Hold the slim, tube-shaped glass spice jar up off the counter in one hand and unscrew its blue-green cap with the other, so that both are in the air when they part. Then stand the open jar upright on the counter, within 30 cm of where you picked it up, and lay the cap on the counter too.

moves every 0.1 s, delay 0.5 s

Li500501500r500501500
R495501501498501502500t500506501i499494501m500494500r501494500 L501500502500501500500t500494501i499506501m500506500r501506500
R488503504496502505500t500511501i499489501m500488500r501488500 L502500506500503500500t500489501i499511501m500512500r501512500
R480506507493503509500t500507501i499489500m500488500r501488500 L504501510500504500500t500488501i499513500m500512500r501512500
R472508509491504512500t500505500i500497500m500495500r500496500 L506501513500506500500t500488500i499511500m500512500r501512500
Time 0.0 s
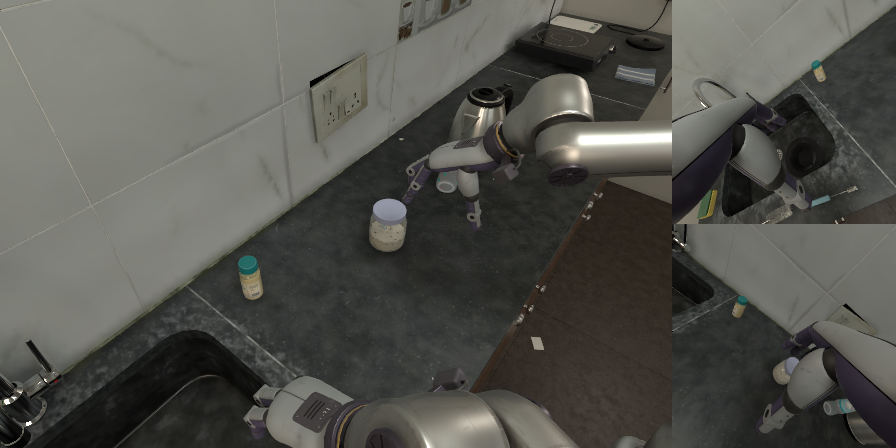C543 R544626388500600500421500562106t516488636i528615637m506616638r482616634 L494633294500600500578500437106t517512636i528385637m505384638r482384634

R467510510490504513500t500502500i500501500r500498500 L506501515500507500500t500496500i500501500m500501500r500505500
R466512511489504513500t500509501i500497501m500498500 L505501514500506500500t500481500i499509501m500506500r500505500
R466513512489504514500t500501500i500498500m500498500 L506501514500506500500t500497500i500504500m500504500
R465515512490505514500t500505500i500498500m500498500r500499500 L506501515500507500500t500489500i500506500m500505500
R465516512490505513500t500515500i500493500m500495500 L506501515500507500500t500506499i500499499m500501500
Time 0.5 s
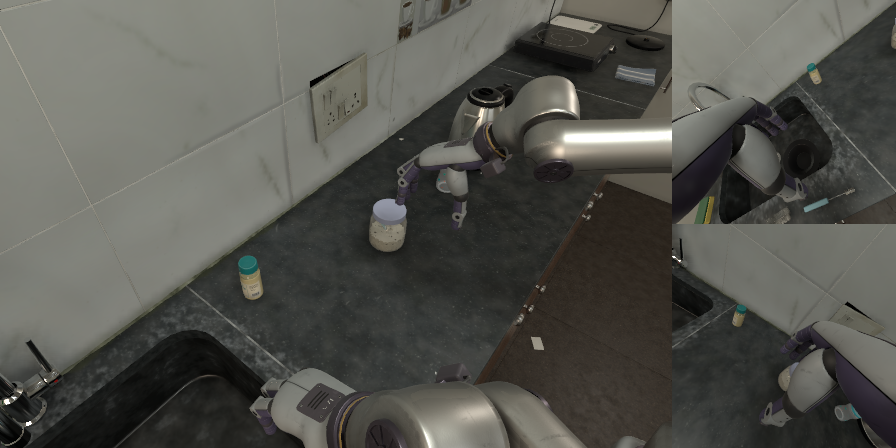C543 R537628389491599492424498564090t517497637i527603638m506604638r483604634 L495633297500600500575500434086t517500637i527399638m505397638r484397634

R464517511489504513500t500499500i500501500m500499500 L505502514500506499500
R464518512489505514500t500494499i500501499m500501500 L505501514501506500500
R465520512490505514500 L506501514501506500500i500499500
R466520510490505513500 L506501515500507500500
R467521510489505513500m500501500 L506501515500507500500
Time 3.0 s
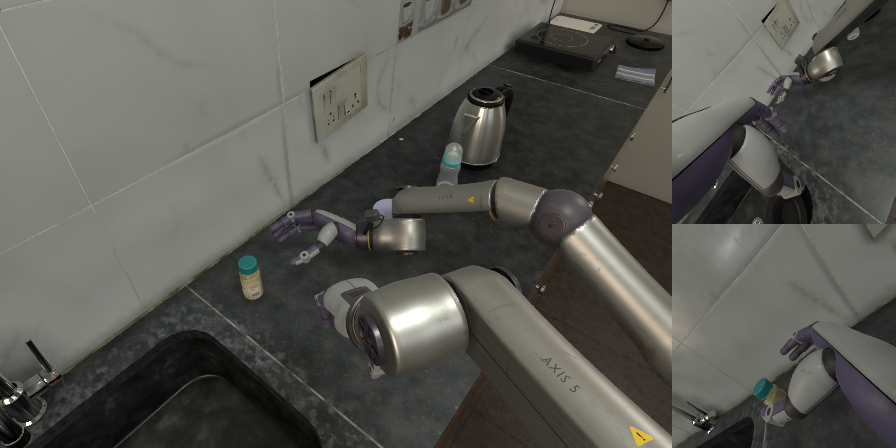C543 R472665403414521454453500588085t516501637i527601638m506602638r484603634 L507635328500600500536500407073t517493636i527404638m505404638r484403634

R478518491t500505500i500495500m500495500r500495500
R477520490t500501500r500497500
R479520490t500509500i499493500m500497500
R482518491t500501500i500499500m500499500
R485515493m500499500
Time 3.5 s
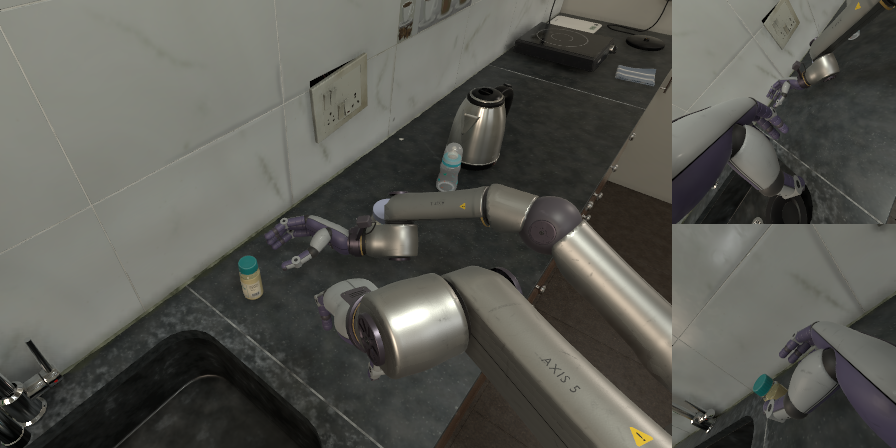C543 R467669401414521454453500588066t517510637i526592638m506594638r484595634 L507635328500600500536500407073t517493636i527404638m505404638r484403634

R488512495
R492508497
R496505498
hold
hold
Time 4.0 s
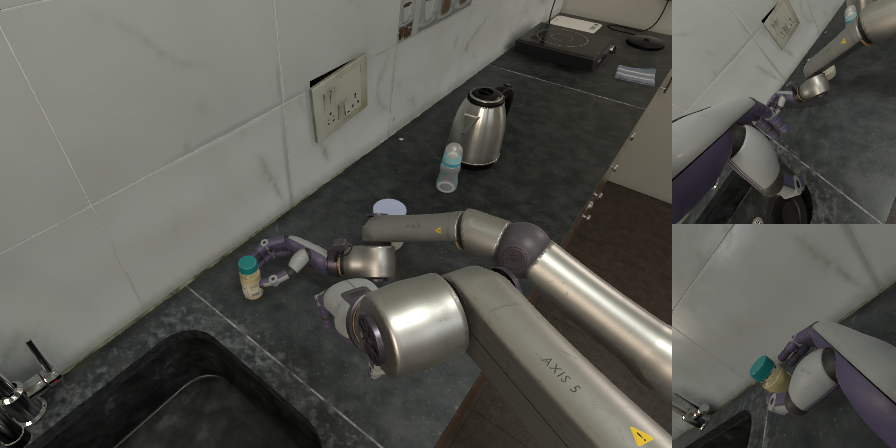C543 R456679395414521454453500588055t517516637i526587638m505589638r485590634 L507635328500600500536500407073t517493636i527404638m506404638r484403634

hold
Rt500505500i500495500m500495500r500495500
hold
Rt500505500i500495500m500495500r500495500
Rt500504500i500496500m500495500r500495500
Rt500504500i500496500m500495500r500495500
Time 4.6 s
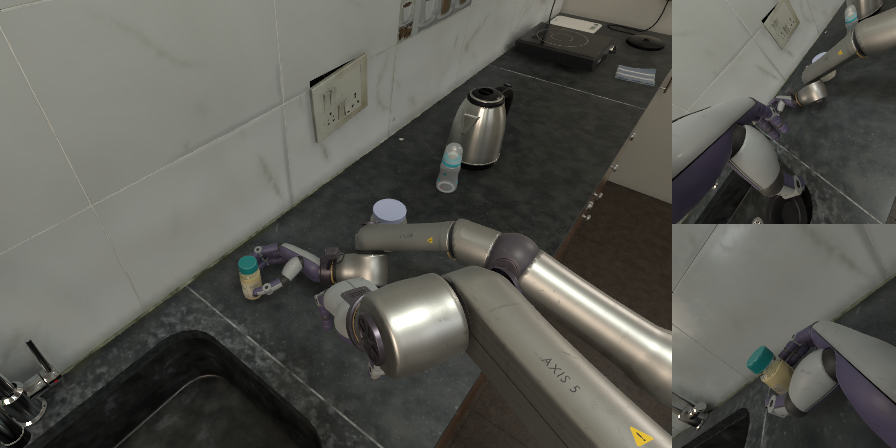C543 R453682394414521454453500588058t516514637i526588638m505589638r485590634 L507635328500600500536500407073t517493636i527404638m506404638r484403634

Rt500504500i500496500m500495500r500494500
Rt500504500i500496500m500495500r501494500
Rt500504500i500496500m500499500r501494500
Rt500499500i500496500r501494500
Rt501515497i499493498m500494498r500497499
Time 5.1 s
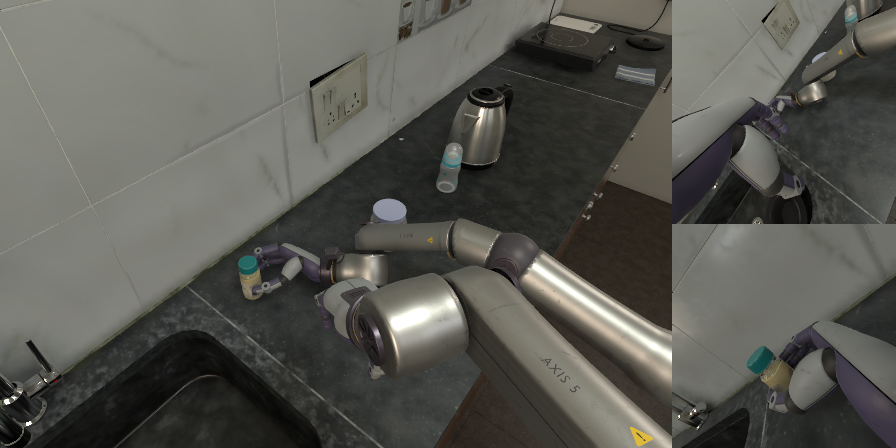C543 R453682394414521454453500588045t517520637i525582638m505582638r485583634 L507635328500600500536500407073t517493636i527404638m505404638r484403634

Rt502532491i499485496m500489497r500495498
Rt504544484i498479493m500487495r501493498
Rt504542484m500487495r500494498
Rt504542484i498477493m500485495
Rt503542484
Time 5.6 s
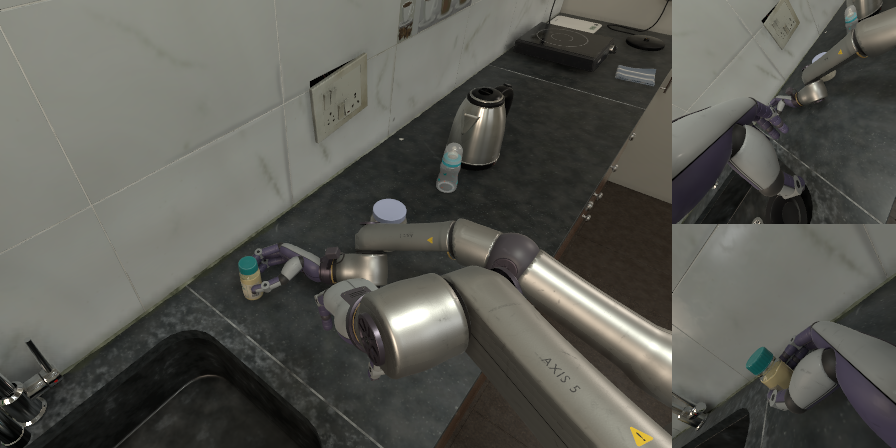C543 R453682394414521454453500588040t517521637i525577638m506579638r486575634 L507635328500600500536500407073t517493636i527404638m505404638r484403634

hold
hold
R505488498500499500500 L502500505500502500500
R511477494500497500500 L505499511500504500500
R522471488500492500500 L507498516500506500500
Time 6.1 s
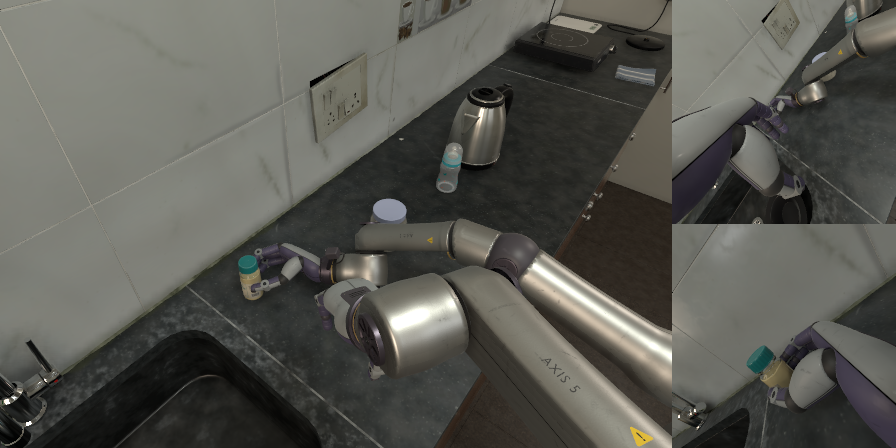C543 R453682394414521454453500588035t518525637i525576638m506577638r486575634 L507635328500600500536500407073t517493636i527404638m506404638r484403634

R533475482500488499500 L507498518500507500500
R540480480500487500500 L508498519500507500500
R543486477500487500500 L508499519500507500500
R544490476500488500500 L507500518500507499500
R544491476500489500500 L507500518500507500500
R544494476500489500500 L507500517500508500500
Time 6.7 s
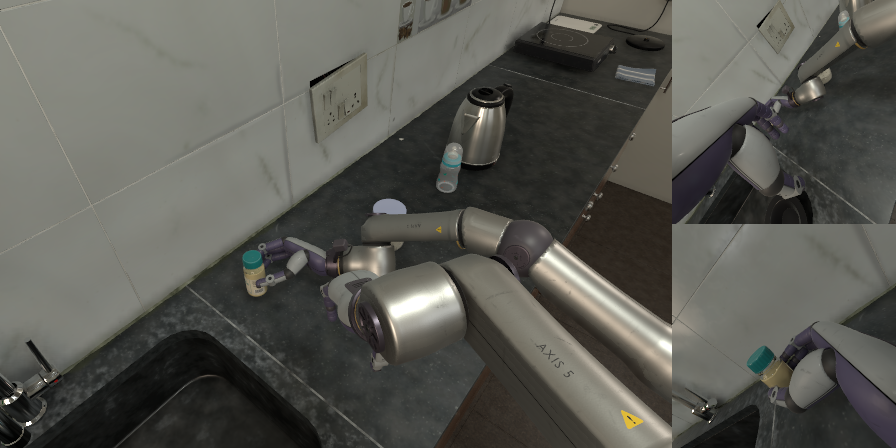C543 R458674391416521449448500585035t517525637i525576638m505576638r486574633 L509635332500600500531500405073t517493636i527404638m505404638r484403634

R544495475500489500500 L507501516500508500500
R544497475500488500500 L505503516500507500500
R544497475500488500500 L506503515500507500500
R544499476500487500500 L506503514500507500500
R542499476500486500500 L506503513501507500500
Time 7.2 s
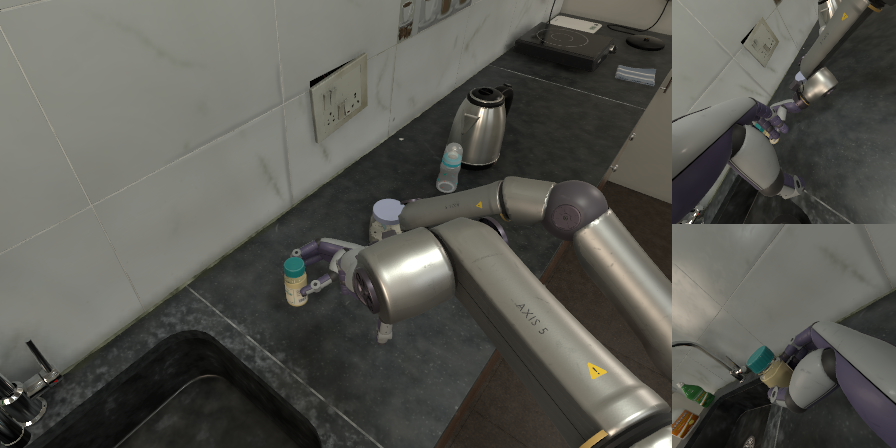C543 R482667378429521433432500573035t517525637i525576638m506576638r486574633 L513634342500600500518500402073t517493636i527404638m506404638r484403634

R535500481500486499500 L504504512501507499500
R526500485500487500500t502542484i498476492r500496499 L503504509500506499500
R515501492500489500500 L502504507500504500500
R507501496500492500500 L502502505500503500500
R502501499500495500500
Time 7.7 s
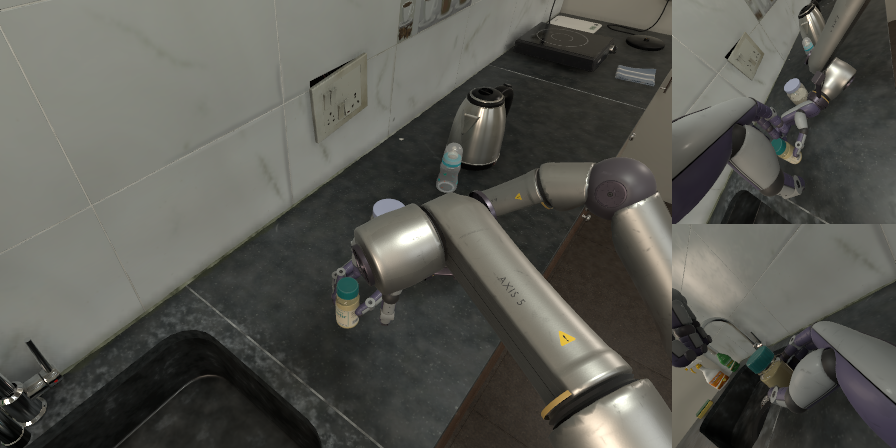C543 R506664364444521420418500558035t517525637i525576638m505576638r486574633 L517635350500600499504499400073t517493636i527404638m506404638r484403634

hold
hold
hold
L502507502t500496500i500503500m500503500r500503500
L503515503t500494500i500505500m500505500r500505500
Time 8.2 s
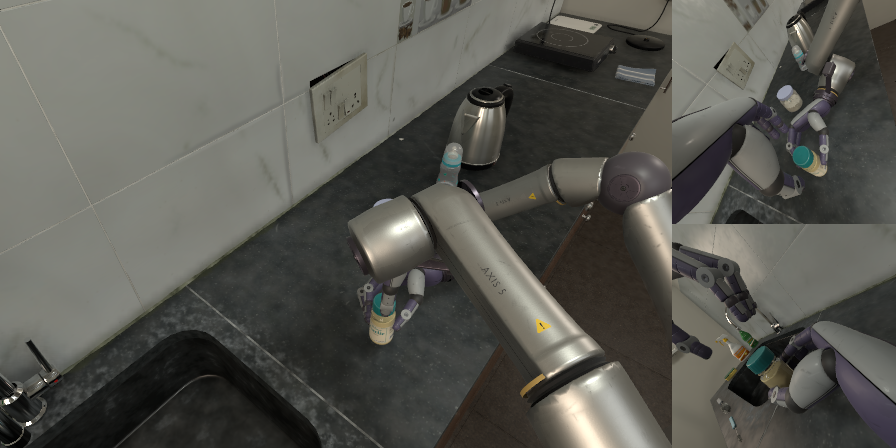C543 R519665357461521410408500540035t516525637i525576638m505577638r486575633 L518637355500600500494500400073t517493636i527404638m506404638r484403634

L504520503t500494500i500505500m500505500
L503521503t500495500i500505500m500505500r500505500
L502519502t500496500i500505500m500505500r500505500
L501517501t500496500i500505500m500505500r500505500
L500512500t500496500i500505500m500505500r500505500
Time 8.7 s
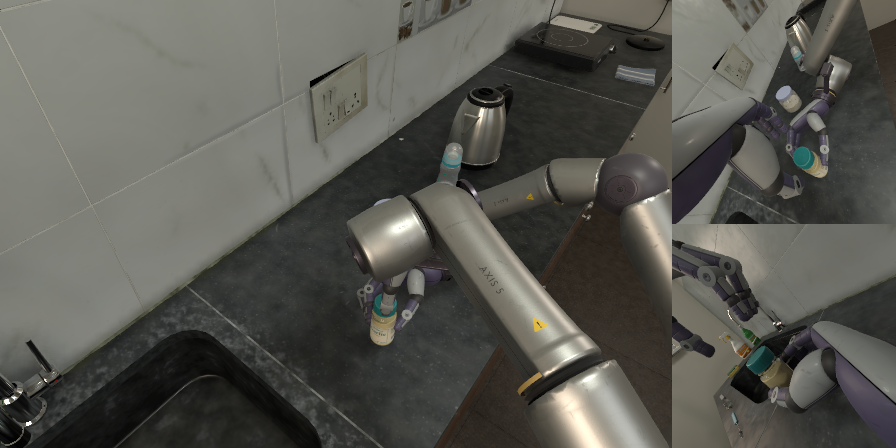C543 R519665357463521410408500538035t516525637i525576638m505577638r486575633 L519638356500600500493500400072t517492636i527405638m506404638r484404634

L500509500t500496500i500505500m500505500r500505500
Lt500497500i500505500m500505500r500505500
L500502500t500496500i500505500m500505500r500505500
Li500505500m500505500r500505500
Lt500496500i500505500m500505500r500505500
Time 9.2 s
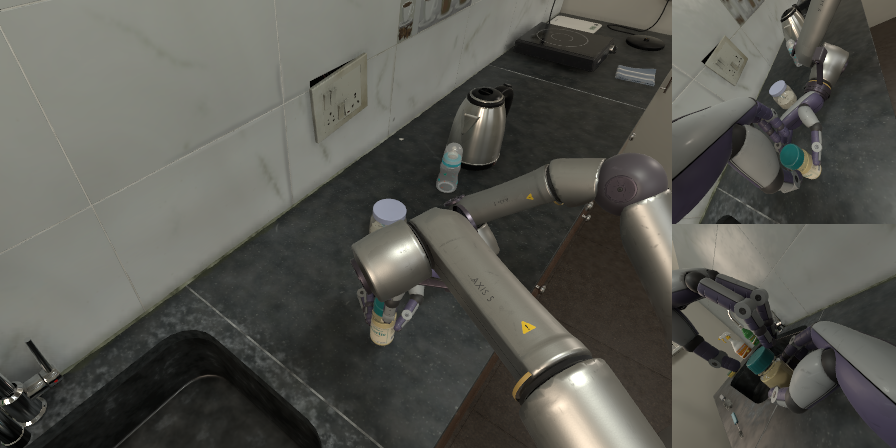C543 R519665357463521410408500538035t516525637i525576638m505577638r486575633 L520648357500600500493500400055t517484636i526413638m506413638r485412634

Lt500497500i500505500m500505500r500505500
Lt500496500i500505500m500505500r500505500
Lt500496500i499505500m500506500r500505500
Rt504542483m500485494r500496500 Lt499500500i500501499m500501499r501506500
Lt501485497i499509498m500505498
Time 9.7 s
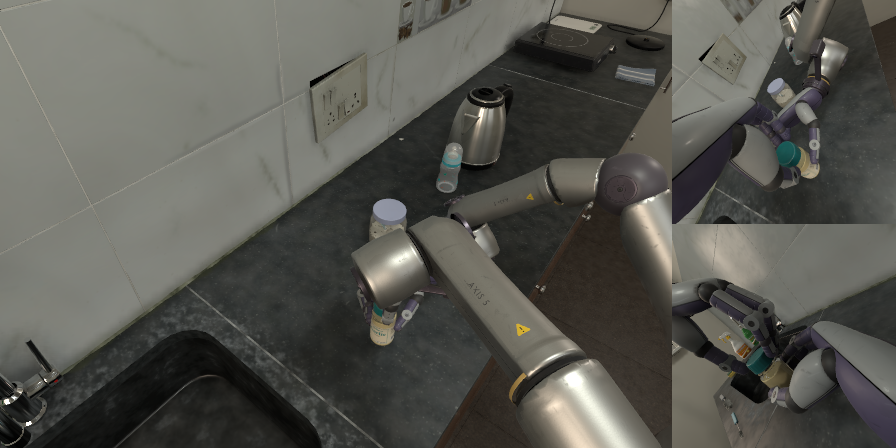C543 R519665357462521410408500538035t516525637i525576638m506577638r486575633 L520651357500600500493500400042t517479636i525421638m506421638r486420634

Lt503469491i499517495m500509496
Rr500495499 Lt504459484i498524491m500514494
Lt504461485i498524491
R500499500500501500500 L500500500500498501500t505461484i498526490m500517493r500502500
R501499500500504500500 L500500500500488501500m500517494
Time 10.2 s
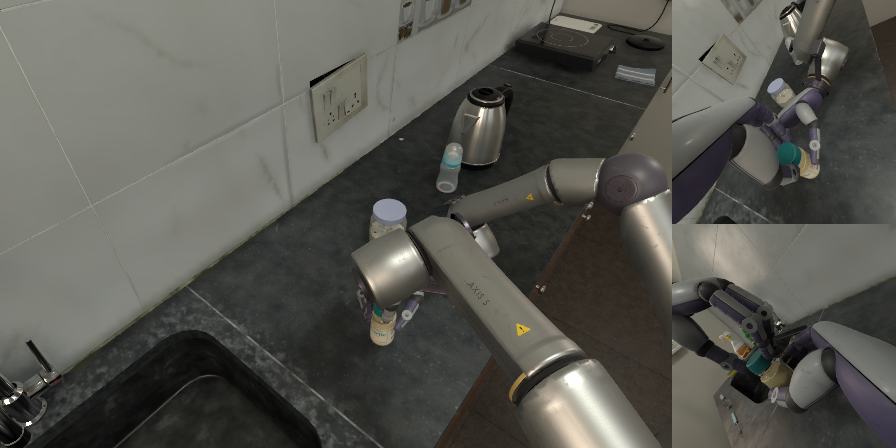C543 R519665357463521410408500538035t516525637i525576638m505577638r486575634 L520651357500600500493500400034t517476637i525426638m506426639r486428634

R502499499500508500500 L499500500500478500500r500502500
R502499499500511500500 L499500500500470500500
R502499499500513500500 L499500500500466500500
R503499500500514501500t503539485i498473491m500483493r500494498 L499500500500465501500t514461485i498523492m500519492
R504499500500515501500 L499500500500463501500
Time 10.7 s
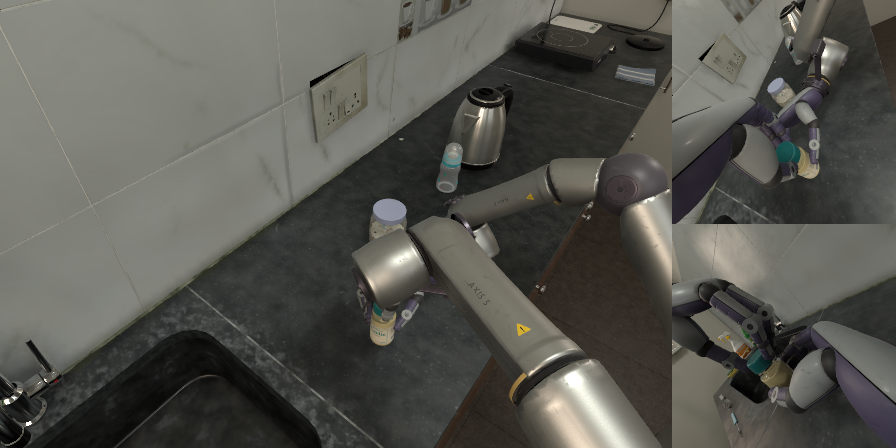C543 R519665357462521410408500539035t516525637i525576638m505577638r486575634 L520651357500600500494500400030t516472636i524426638m506425638r487431634

R503499500500515500500 L500500500499463500500t514461484
R503499499500515500500 L500500500499459500500
R503499499499517501500 L499501500499454501500t507461484i498526490
R503499498499518501500t503541484i498476491m500485494r500496499 L500500500499451501500
R502499498500518500500 L500501500499451501500
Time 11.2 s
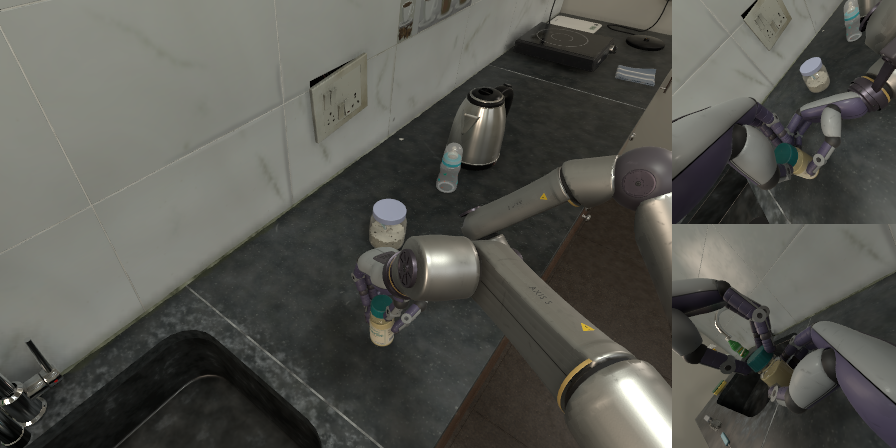C543 R519665357446521419417500555035t518526636i525578638m506577638r486575634 L520651357500600500546500411029t510472636i524428638m505424639r487433634

R502500498500516500500 L500501499499457501500
R501500498499513500500 L501501499499465500500t503461484m500516493
R501500499499508500500 L501500499499478499500
L501498499
L501497499t501465487i498523492m500514495
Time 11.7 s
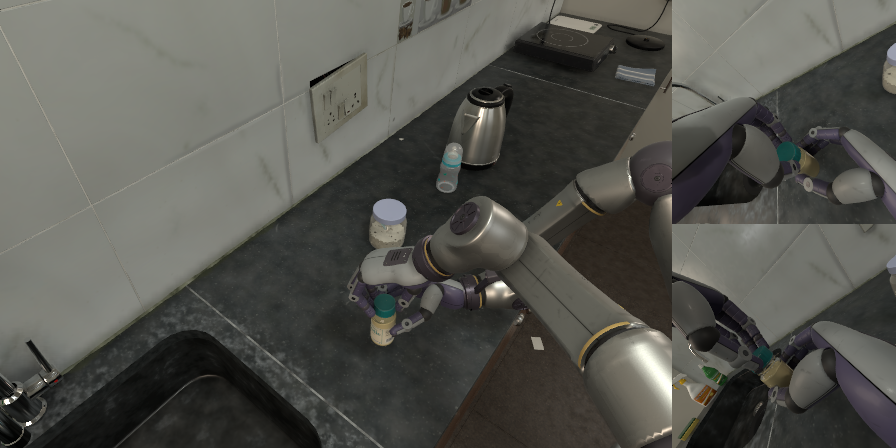C543 R520665357424521438437500578035t517525637i525577638m506577638r486574634 L519650357500600500595500470029t520472636i524427638m505426638r487433634

Lt500469489i498521493m500513495
L500498499500500500500t500465487i498523491m500514494
Lt501461484i498526490m500516493
Lt501465487i498524491m500514494
L501500500t501483496i499511497m500506498
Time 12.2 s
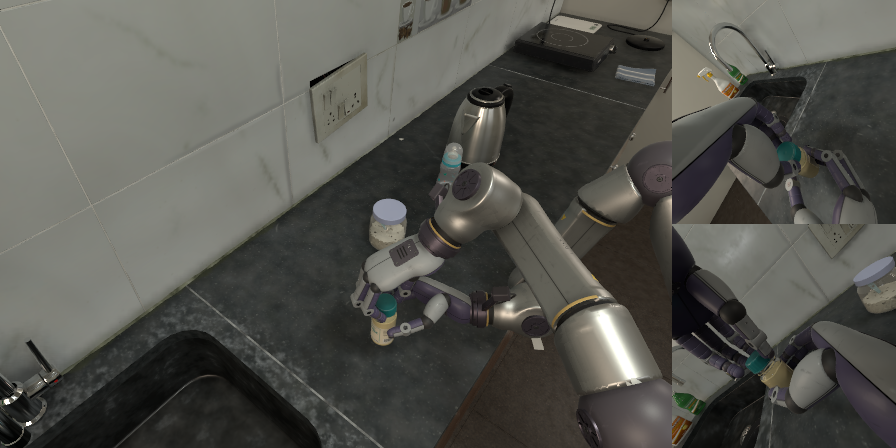C543 R520664356414522454453500588035t517525637i525576638m505577638r486575634 L519650357500600500597500522030t520472636i524427638m506426638r487433634

L501502500t501500500i500499500m500499500
L500503499t500501500r500499500
L499502498t500501500i500498500m500498500r500498500
R499499501500497501500 L499501499500508500500t500501500i500498500m500498500r500497500
R499499501500493501500 L499500499500519500500t500502499i500496500m500496500r500495500
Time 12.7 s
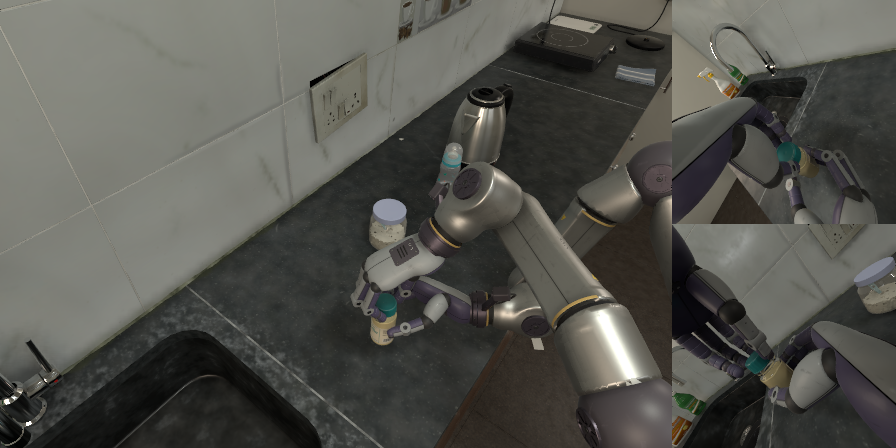C543 R520664356414521454453500588035t517525637i525576638m505577638r486575634 L519650357500600500597500523030t519473637i524427638m505426638r487433634

R499500502500489500500 L500499499500530500500t498507500i501492500m500491500r499485500
R499500503500486500500 L500499500501538500500t497510500i501491500m500491500r499485500
R498499503500483500500 L500500501501544499500t497507500r499488500
R498500503500482500500 L500500501501548499500t499502500
R498500503500484499500 L501499500501546500500t500498500
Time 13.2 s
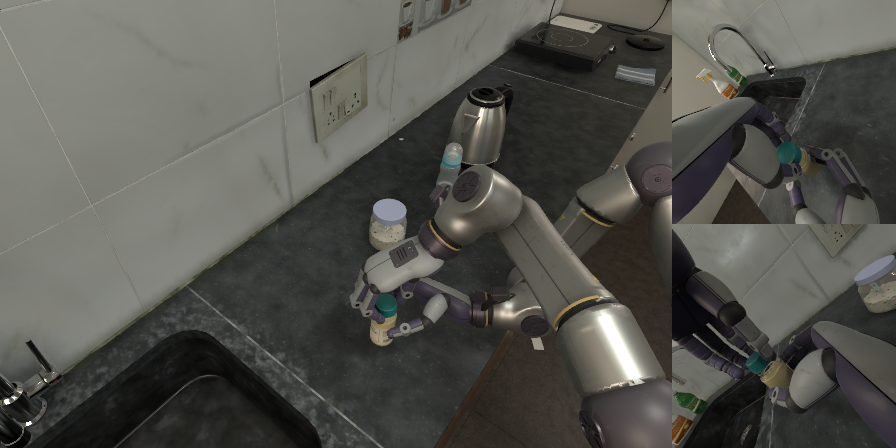C543 R520665356414521453452500588035t516525637i525576638m505577638r486575634 L519651357500600500598500518036t519476637i525424638m505424638r487431634

R498500502500485499500 L501499500501542500500t500498500
R497500502500486500500 L500499501501540500500
R497500502500487500500 L499499501501537499500
R498499501500487500500 L500499500501535499500
R498500501500487500500 L501500501501535499500
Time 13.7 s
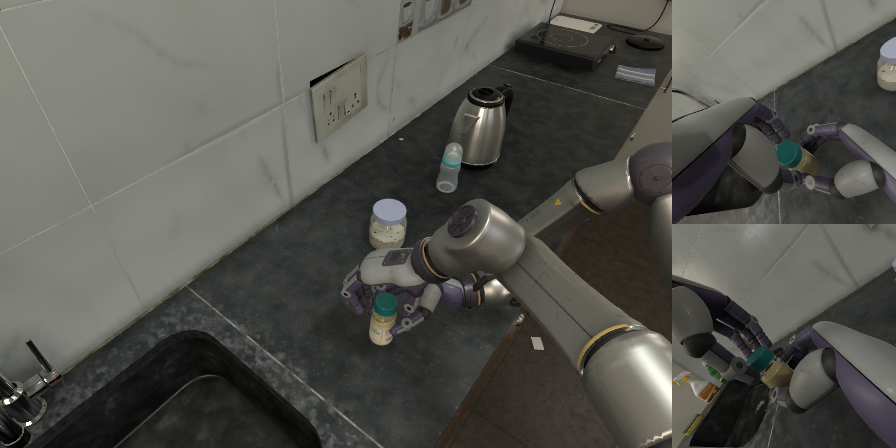C543 R520664357430520431430499571035t516525637i525576638m505577638r486575634 L519651357500600499586499449055t517485637i526414638m506414638r485414634

R498500501501488500500 L501499501501534500500
R498500501501491500500 L501499501501527500500
L500499501501514499500
Rt505541484i498476492r500496499
L500500500
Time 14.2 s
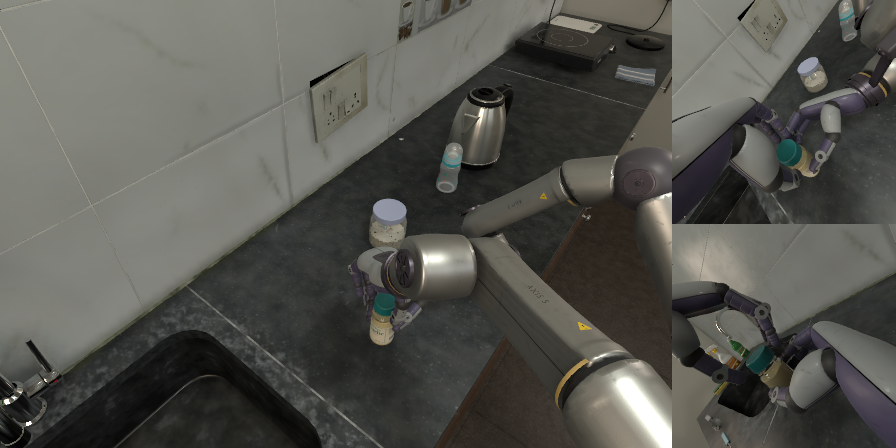C543 R519664357451521415414500550035t516525637i525576638m506577638r486575634 L520651357500600499531499405053t517484637i526414638m506414638r485413634

hold
Lt500495500i499506499m500506499r500505500
hold
Lt500495500i499505500m500506500r500505500
Lt500496500i500504500m500505500r501506500
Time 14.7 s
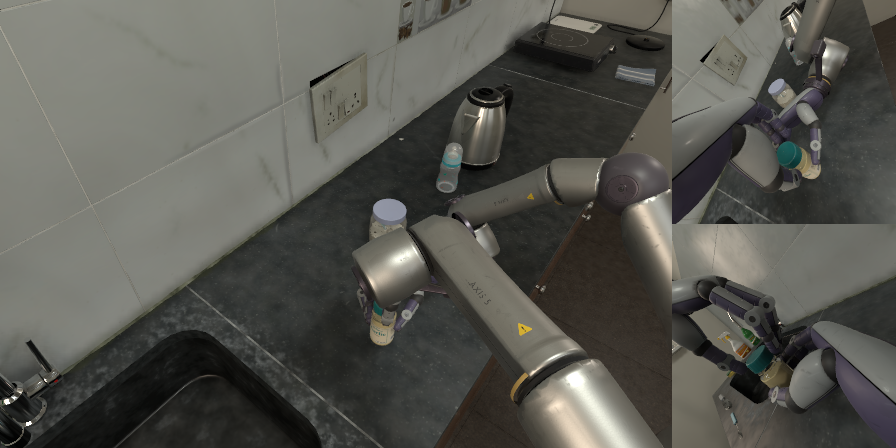C543 R519665357462521410408500539035t516525637i525576638m506577638r486575634 L520650357500600501493501400053t517484637i526414638m505414638r485413634

Lt500496500i500504500m500505500r501506500
Lt500496500i500505500m500505500r501506500
Lt500496500i500504500m500505500r501506500
Lt500501500i500504500m500499500r501506500
Lt500494499m500502499r500503500
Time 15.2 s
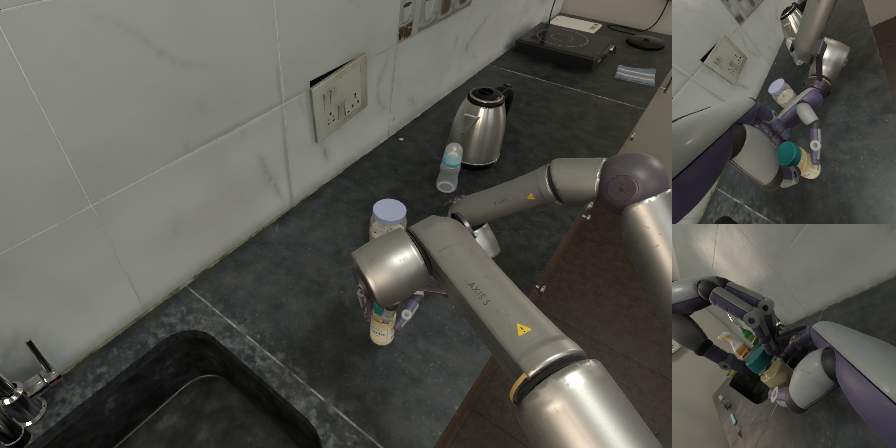C543 R519665357462521410408500539035t517525637i525576638m505577638r486575634 L520650357500600500494500400042t517478637i525420638m506420638r486419634

Lt501477494i499511497m500507497
Lt502468490i499516495m500510497
Lt502471491
R500499500500501500500 L500500500500495500500t502471491i499517495m500511497r500502500
R501499499500505500500 L499500500499484500500
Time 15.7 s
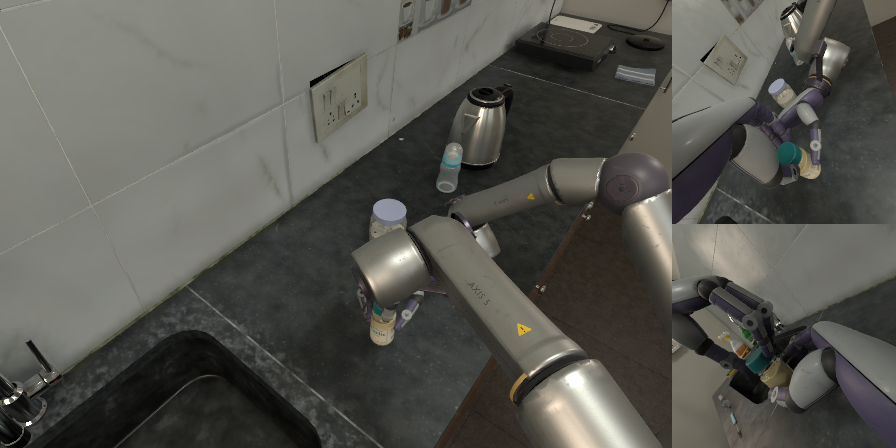C543 R519665357462521410408500539035t517525637i525576638m506577638r486575634 L520650357500600501494501400035t517476637i525425638m505424638r486429634

R502499499500509500500 L499500499499474500500t503472491m500512496
R503499499500512500500 L500500499500469500500
R503499499500513501500 L500500499500466501500t504470490i499519494
R503499499500513501500 L500500500499465501500t505466488i498521493m500514495
R502499499500513500500 L500501500499465501500t505462485i498523492m500515494
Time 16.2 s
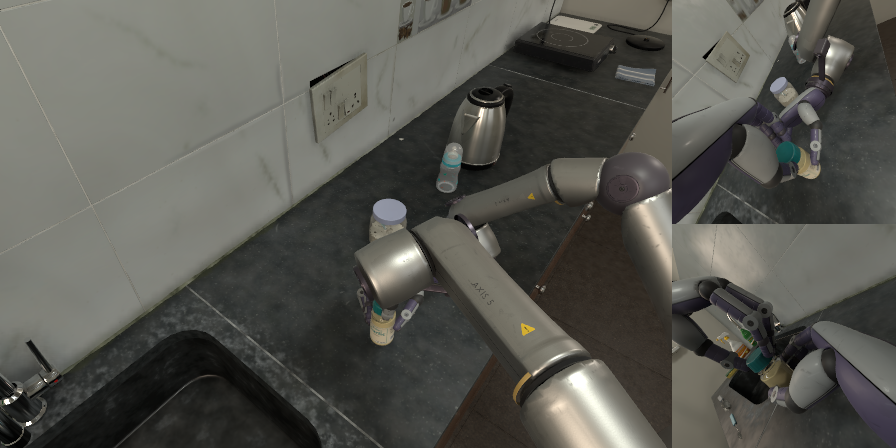C543 R519665357461521411408500540035t517525637i525577638m505577638r486575634 L520650357500600500500500400031t516472636i525426638m505425638r487430634

R503499499500514500500 L500501500500463501500t505460484i498524491m500516494
R503499498499516501500 L500501499500457500500t505461484
R503499498499517501500 L500501499499453500500
R502500498500517500500 L500501499499451500500
R502500498500517500500 L500501499499453500500
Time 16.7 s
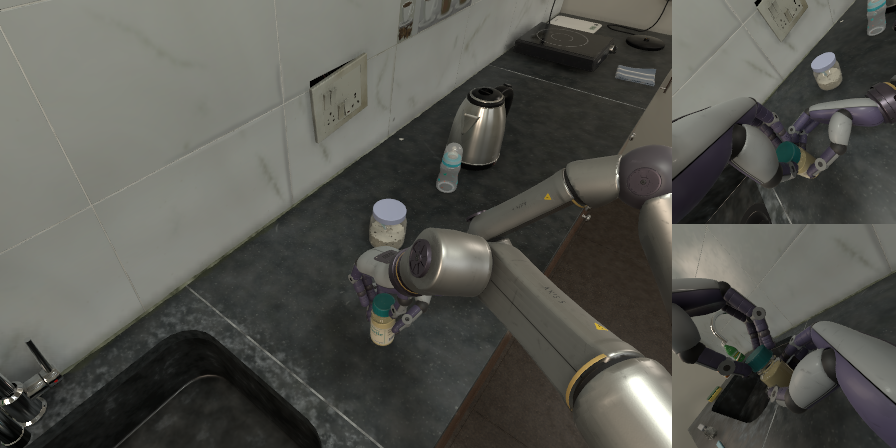C543 R519665357442521422420500560035t518525637i525577638m505576638r486574633 L520650357500600500556500417030t516472636i525426638m506425638r487431634

R502500498499515501500t503542484m500485494r500497500 L500501499499459500500
R502500499499511501500 L502501499498469500500
R500500500499506501500 L501499499498484500500
R500500501 L501498499
hold
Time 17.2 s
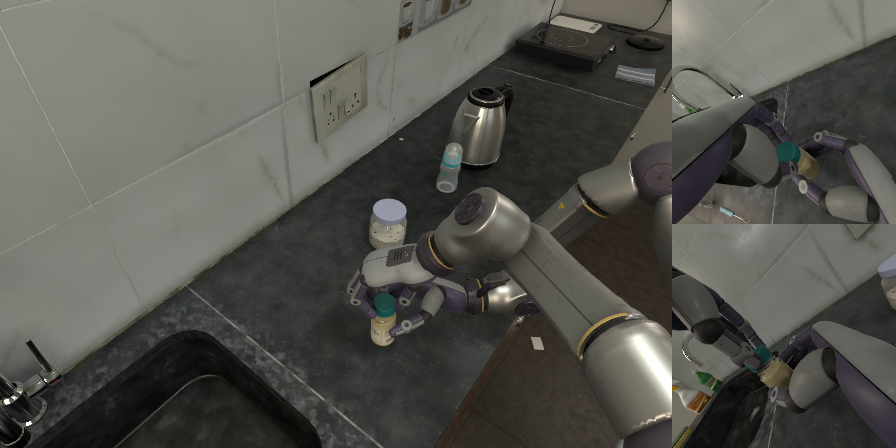C543 R520665356421522443441500581035t517525637i525576638m505576638r486574633 L519650357500600501599500486030t516472636i525426638m506425638r487431634

R501500501500500500500 L500499499
L500499499
R500500500
L500498499
L500493499500502500500
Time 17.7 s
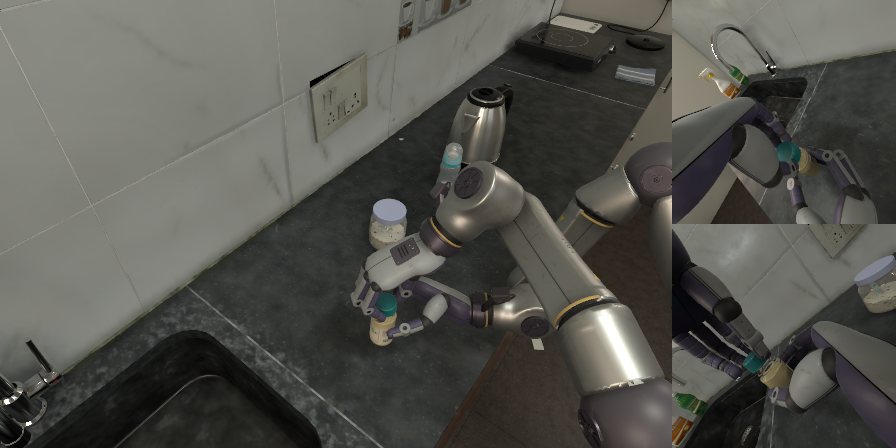C543 R520664356414521454453500588035t516525637i525576638m505577638r486575634 L519649357500600500597500522030t517472636i525426638m506425638r487431634

R498500504499499500500 L503489499500505500500
R492500512499497500500 L512487497500507500500
R485501521499494500500t505542484r500495499 L521493495500510499500t504462485
R479502530500492500500 L529505493500513499500t503469489i498520494m500513495
R476506536500491500500 L531519492500514500500t503470490i498519494
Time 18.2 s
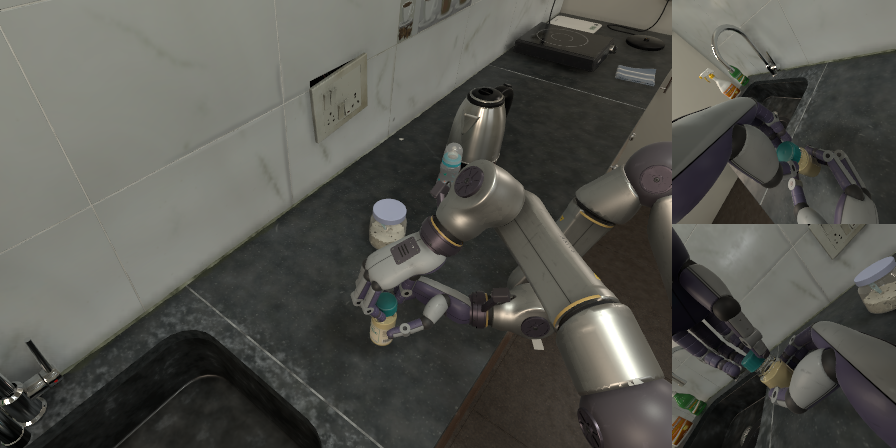C543 R520665356414521454453499588035t516525637i525576638m505577638r486575634 L519648357500600500598500522030t517472636i525426638m505425638r487431634

R477514536500490500500 L527531493500512500500t503466487i498522493m500514494
R479521532500490499500 L519540494500511499500t504462484i498524491m500516493
R485525523501491499500 L513544496500510499500t504461484i498525491
R491525513501494500500 L508544497500508499500
R495523507500497500500 L506545498500508499500
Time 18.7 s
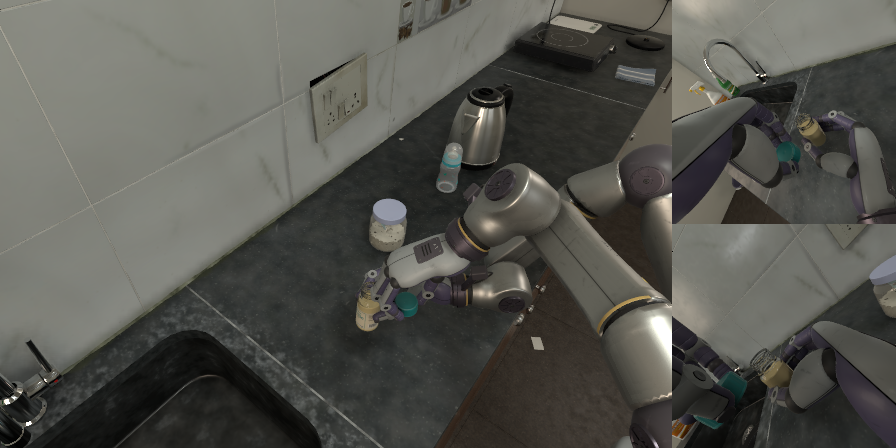C543 R513665366418520446445500583035t517525637i525576638m506576638r486575634 L529647354500600500600500504030t517472636i525425638m506425638r487431634

R498518503 L504544498500508500500
R499512501 L502539499500507500500
R500507500 L501532500501505500500t504462485
L501524500t503464486i498523492m500515494
L500519500t503468488i498521493m500514494
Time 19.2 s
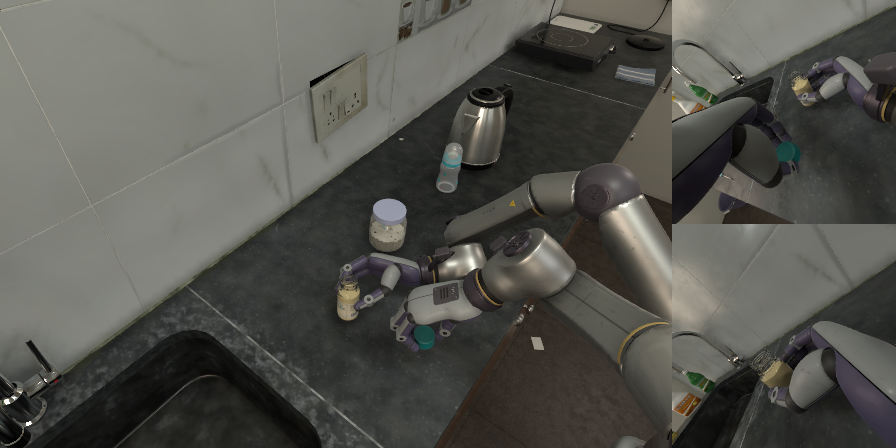C543 R504678378428521433432500573035t517525637i525576638m506576638r486574634 L538669352500600499599500485030t517472636i525426638m505425638r487431634

L499513499t502473491i499517494m500512495
L500507500
L500503500t502471490i499518494
Lt503467488i498520494m500513495
Lt504463486i498522493m500514495
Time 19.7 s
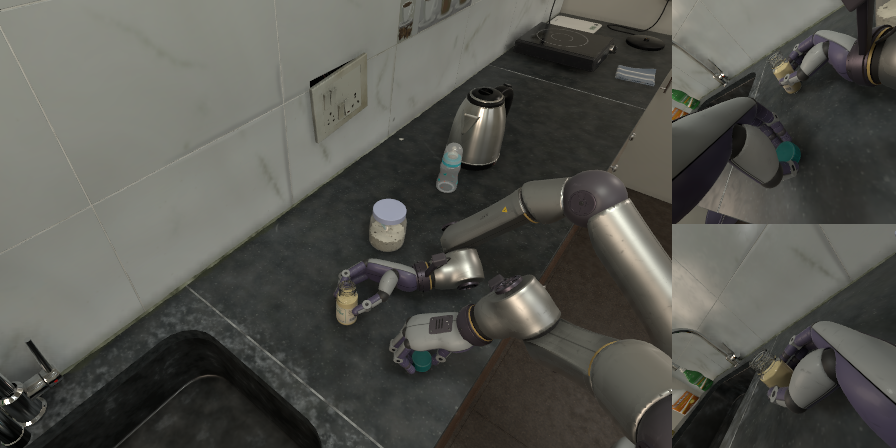C543 R504682379428521433432500573035t518525637i525576638m505576638r486574634 L539687352500600500597500476030t517472636i525426638m506425638r487431634

Lt504460484i498523492m500515494
Rt501528492i499484496m500490497r500497500 Lt502473492i499516496m500510497
R500502499t500507499i500496499m500498499r500499500 L500502500t500494499i500504499m500502499
Rt500499500i500501500m500501500r500501500 Lt500501500i500499500m500499500r500499500
Rt500499500i500501500m500502500r500502500 Lt500501500i500498500m500498500r500498500
Rt500499500i500502500m500502500r500502500 L500501500t500501500i500498500m500498500r500497500
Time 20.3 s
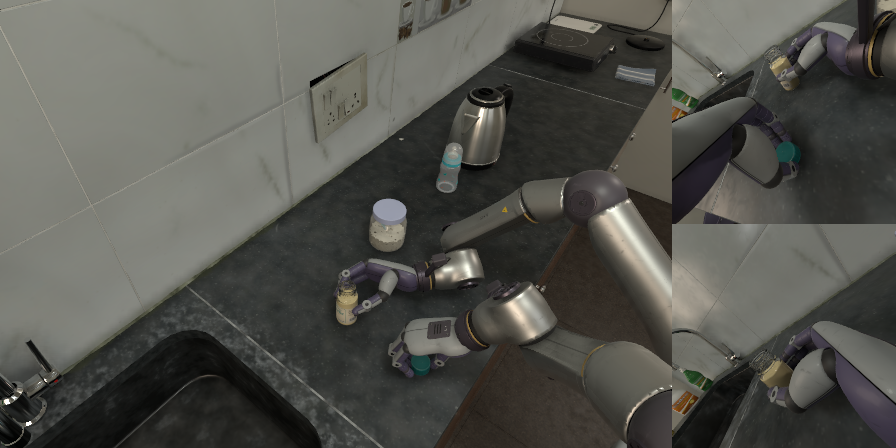C543 R504682379428521433432500573035t518525637i525576638m505576638r486574634 L539689352500600500597500476030t517472636i525426638m506425637r487431634

R500500500t500499500i500502500m500502500r500503500 Lt500501500i500498500m500498500r500497500
R502499502t499494499i501507500m500506500r499508500 L500498500t500507500i501494500m500494500r499491500
R506497506t499489499i501512500m500511500r499513500 L501492500t500512499i501488500m500488500r499484500
R512493510t499487500i501515500m500515500r499514500 L502484500t500514500i502484500m500484500r499486500
R518487515t499486500i502516500m500516500r499516499 L503475499t500515500i502483500m500483500r498481500
R523480517t500486500i501516500m500516500r499516499 L505468496i501489500m500490500r499486500
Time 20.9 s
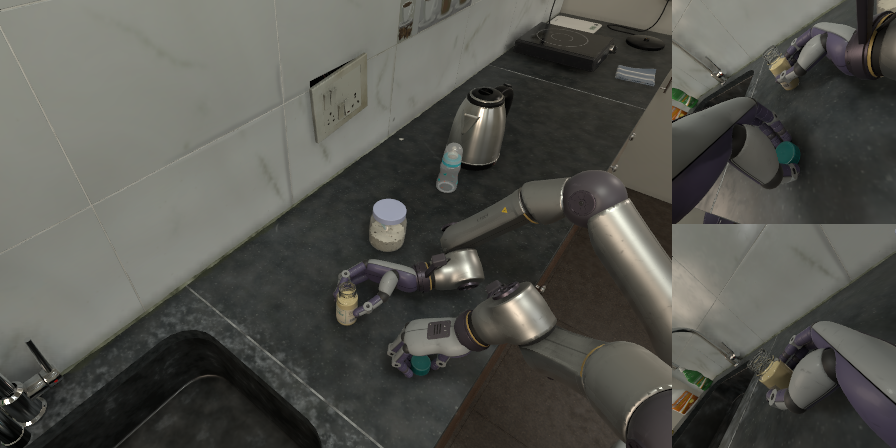C543 R504682379429521433432500573041t518521637i525578638m505579638r486576634 L539690352500600500597500476036t517475637i525424638m506423638r486429634

R525471517t500491500i501509500m500509500 L510463494m500495500
R527463516i500503500 L515460491i500499500r500497499
R525458513 L519460489
R521458509 L520464488
R516463506 L519471489
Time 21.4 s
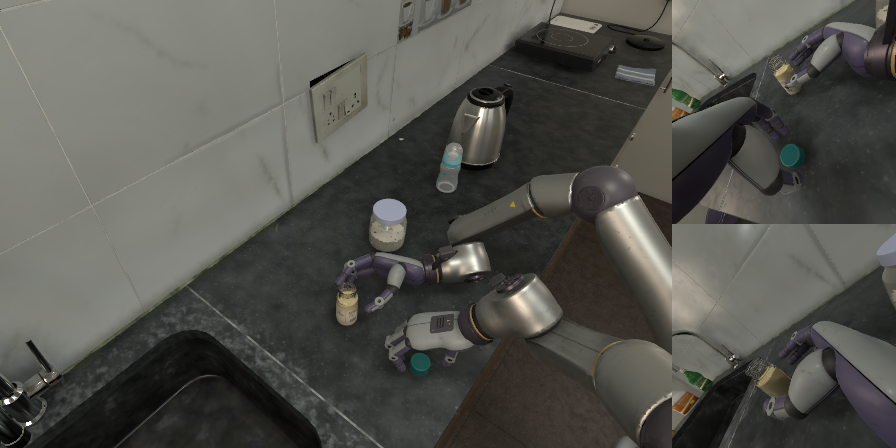C543 R509679383428521433432500573072t517507637i527596638m506596638r484594634 L540683352500600500597500476069t517491637i526406638m505405638r485409634

R511473504 L515480491
R505486502 L508490495499500499500
R501496500
hold
hold
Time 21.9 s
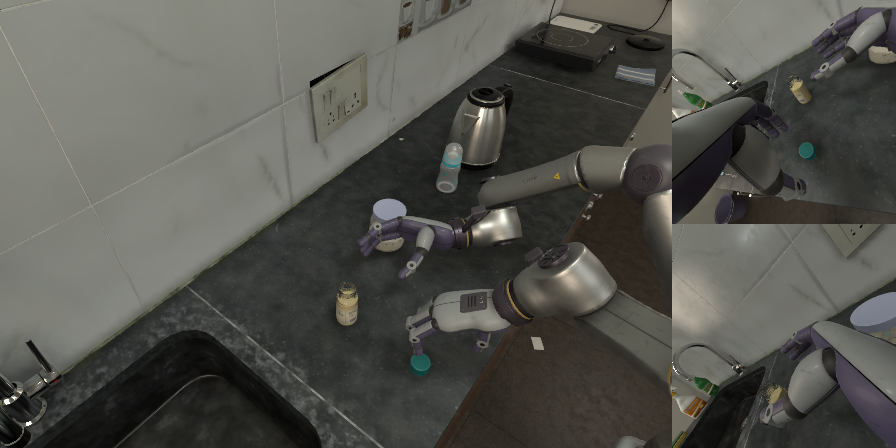C543 R522659391428521433432500573090t516498637i527605638m505605638r483605633 L548662346500600501597500476080t517497637i527401638m506400638r484400634

hold
hold
hold
hold
hold
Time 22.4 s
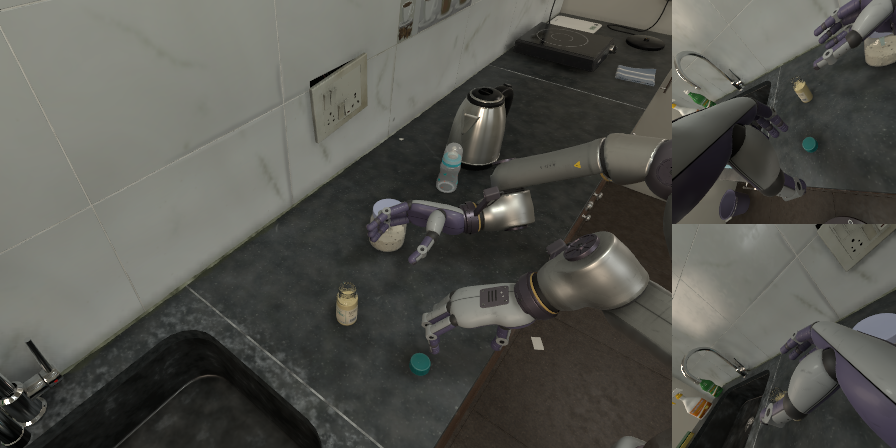C543 R525652392429521433432500573090t516498637i527605638m505605638r483605633 L552657344501600500597499476080t517497637i527401638m505400638r484400633

hold
hold
hold
hold
hold
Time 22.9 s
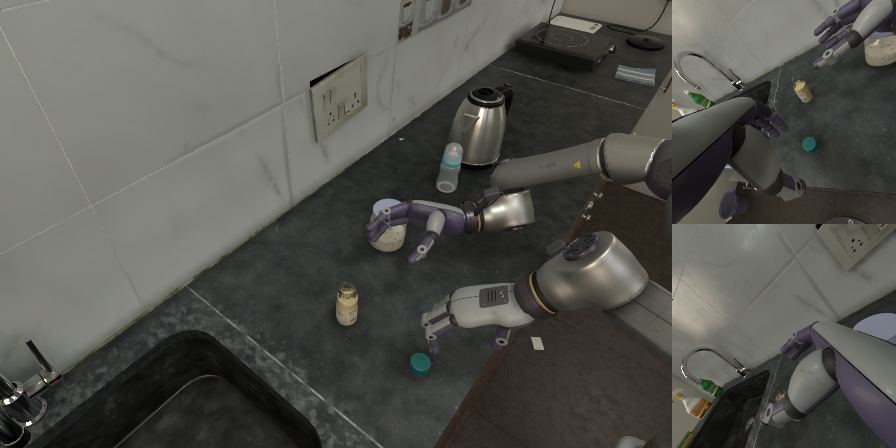C543 R525652392429521433432500573090t516498637i527605638m506605638r483605633 L552657344501600500597499476080t517497637i527401638m505400638r484400633

hold
hold
hold
hold
hold
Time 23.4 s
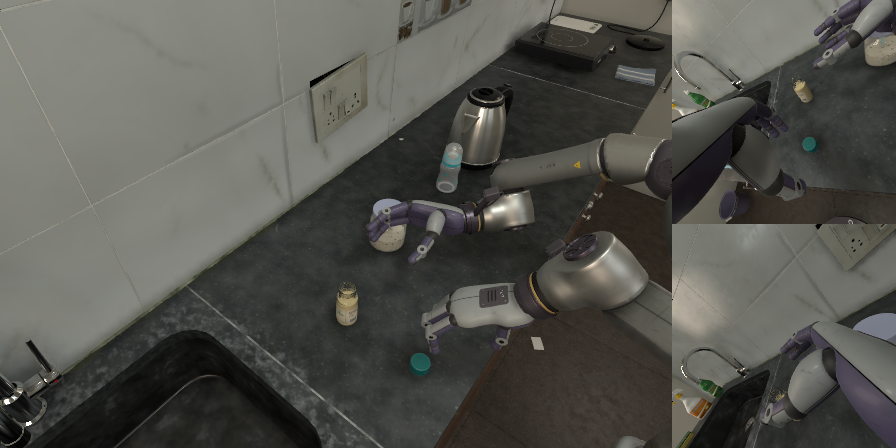C543 R525652392429521433432500573090t516498637i527605638m506605638r483605633 L552657344501600500597499476080t517497637i527401638m505400638r484400633

done
